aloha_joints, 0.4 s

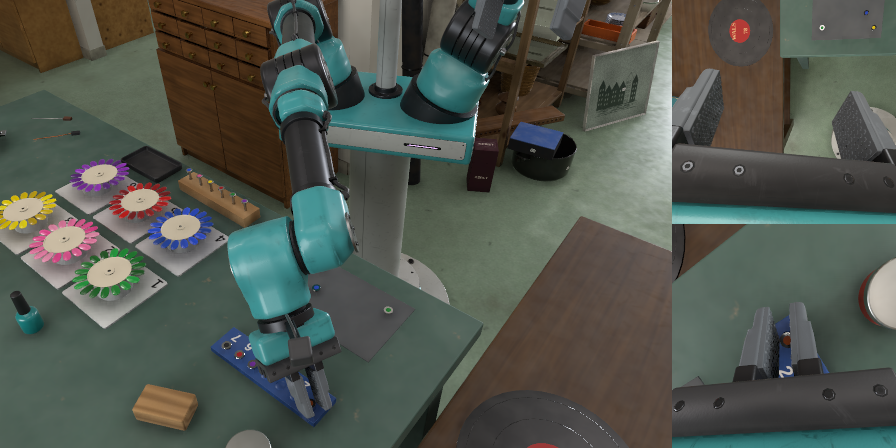R joints -18 84 23 -3 45 153, 922 73 38, 46 41 -79, 67 -74 0, 13. L joints -16 6 108 -31 37 172, 588 252 402, 59 -13 -80, -53 -81 -26, 94. Camera 1280 195 644, -74 -19 -65, -24 97 0
[-0.280, 0.101, 1.886, -0.546, 0.641, 3.004, 1.00, -0.323, 1.464, 0.397, -0.050, 0.791, 2.673, 0.14]

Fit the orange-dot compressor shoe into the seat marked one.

[-0.280, 0.101, 1.886, -0.546, 0.641, 3.005, 1.00, -0.321, 1.469, 0.398, -0.049, 0.785, 2.671, 0.13]
